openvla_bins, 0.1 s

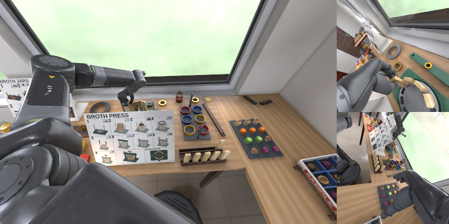R 563 92 319, 0 67 75, -80 -45 40, 96, tips 15 -12 123, 21 106 124, 4 106 125, -13 107 122, -28 104 102. L -250 -61 767, 0 67 74, 97 19 -17, 7, tips 15 -35 124, 23 -57 125, 6 -58 125, -10 -42 56, -22 -42 51. Base. Head 27 48. Camera 685, 0 -67 -75

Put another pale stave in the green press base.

128 128 128 128 128 128 255 128 128 128 128 128 128 128 128 128 128 128 128 128 128 128 128 128 128 128 128 128 0 128 128 128 128 128 128 128 128 128 128 128 128 128 128 128 128 128 128 128 128
